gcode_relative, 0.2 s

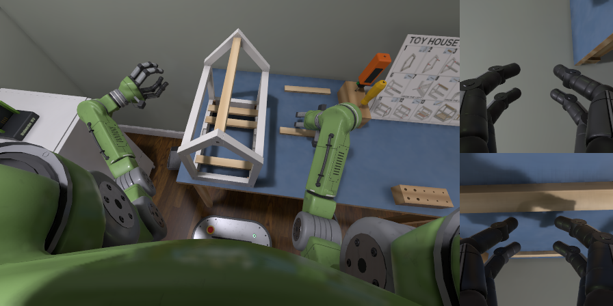R 567 -244 36, 57 0 -82, 0 100 0, 44, tips 18 -30 147, 18 30 146, -18 30 146, -18 -30 147. L 615 340 151, 76 -65 0, 0 0 -100, 40, tips 18 28 146, 18 -28 146, -18 -28 147, -18 28 147. Base. Camera 94 9 640, 43 6 -90, 13 -99 0

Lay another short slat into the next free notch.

T1 G91 G1 X0.1 Y0.0 Z11.8 A0.0 B0.0 C0.0 S44.0
T2 G91 G1 X0.0 Y0.0 Z0.0 A0.0 B0.0 C0.0 S40.2
